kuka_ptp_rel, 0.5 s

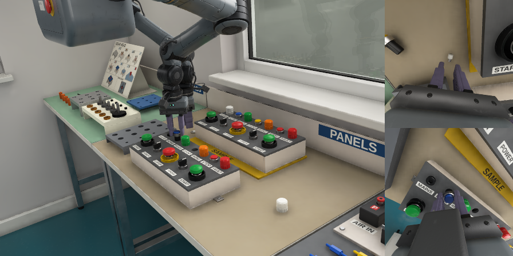R joints 69 -8 -116 89 -66 -20 137, 272 79 94, -1 0 -100, 76 -65 -1, 27. L joints 65 37 -111 88 -53 -19 -63, 409 226 43, 0 1 -100, -37 -93 -1, 25. Torso joints 590. Base. Camera -312 -1019 601, 47 80 -37, 84 -54 -10

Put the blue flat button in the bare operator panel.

R: PTP_REL {A1 -2.57, A2 -0.68, A3 -1.79, A4 -4.09, A5 2.66, A6 -0.69, A7 -3.09}
R: GRIP(0.4)
L: PTP_REL {A1 0.02, A2 0.10, A3 -0.02, A4 0.07, A5 -0.01, A6 -0.01, A7 -0.03}
